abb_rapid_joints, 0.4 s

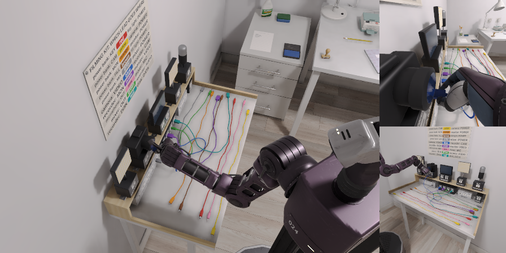R joints 2 12 58 95 -29 -75 110, 226 -608 943, 42 -50 -76, -86 -48 -16, 4, tips 8 30 103, 12 55 105, 6 38 53, -9 36 47, -19 35 42. Torso joints 824. Base. Camera 510 113 2048, -32 -53 -78, -85 52 0
MoveAbsJ [2.2,11.6,57.5,95.4,-29.0,-75.1,110.0], vmax, fine, tool0;
g_MoveTo 4.0;
Set_thumb [8.3,29.8,103.0];
Set_index [12.5,55.2,105.4];
Set_middle [5.6,37.6,53.0];
Set_ring [-8.9,35.8,46.7];
Set_little [-18.6,35.0,42.4];
Set_torso [824.1];
Set_base [0.0,0.0,0.0];

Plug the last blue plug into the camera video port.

MoveAbsJ [3.7,12.6,57.1,93.2,-29.9,-74.6,111.2], vmax, fine, tool0;
g_MoveTo 0.0;
Set_thumb [16.1,59.2,87.8];
Set_index [19.5,21.6,87.9];
Set_middle [5.6,37.7,53.0];
Set_ring [-8.6,35.5,46.8];
Set_little [-18.0,34.5,42.7];
Set_base [-0.1,-0.1,0.0];
